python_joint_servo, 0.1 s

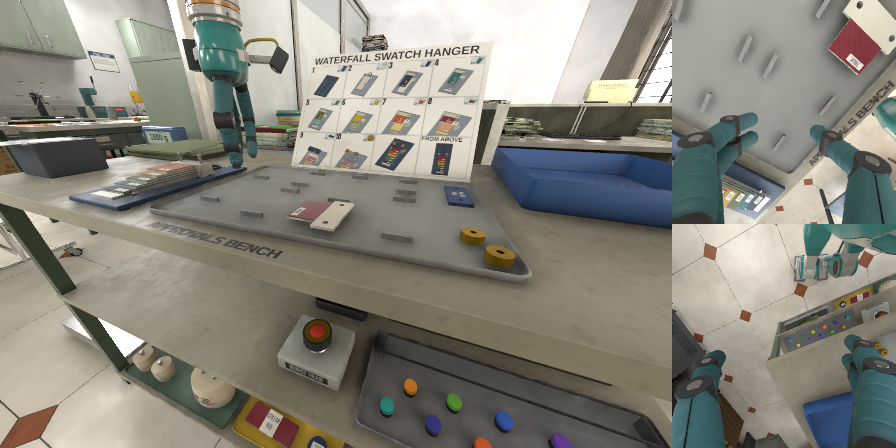R joints 116 94 -39 137 134 -107 -8, 286 -240 256, 0 -1 -100, 0 100 -1, 126, tips 0 -75 146, 12 74 147, -12 74 147. L joints 101 125 -80 135 -78 74 -94, 327 406 82, 0 0 -100, -60 -80 0, 57, tips 0 38 146, 12 -37 147, -12 -37 147. Torso joints 367. Base. Camera 161 61 138, 66 60 -45, 67 -74 0
right.servo_j([2.028, 1.637, -0.679, 2.395, 2.340, -1.870, -0.141])
right.gripper.move(0.126)
right.move_thumb(0.000, -0.075, 0.146)
right.move_index(0.012, 0.074, 0.147)
right.move_middle(-0.012, 0.074, 0.147)
left.servo_j([1.766, 2.173, -1.397, 2.353, -1.354, 1.299, -1.633])
left.gripper.move(0.057)
left.move_thumb(0.000, 0.038, 0.146)
left.move_index(0.012, -0.037, 0.147)
left.move_middle(-0.012, -0.037, 0.147)
torso.move(0.367)
base.move(0.000, 0.000, 0.000)

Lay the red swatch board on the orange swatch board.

right.servo_j([2.027, 1.638, -0.679, 2.394, 2.340, -1.870, -0.142])
left.servo_j([1.770, 2.002, -1.324, 2.424, -1.389, 1.330, -1.651])
left.gripper.move(0.058)
